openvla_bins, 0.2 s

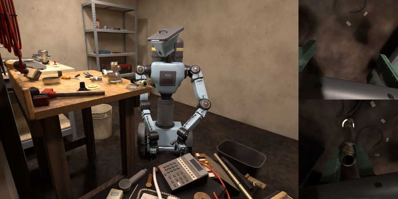R 31 491 1347, -2 97 23, 4 -23 97, 27. L 237 449 1376, -11 90 41, -21 -43 88, 110. Camera 1154, 1 -95 -32

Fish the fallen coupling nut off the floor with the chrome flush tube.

126 127 133 134 128 127 0 128 128 128 128 128 128 254
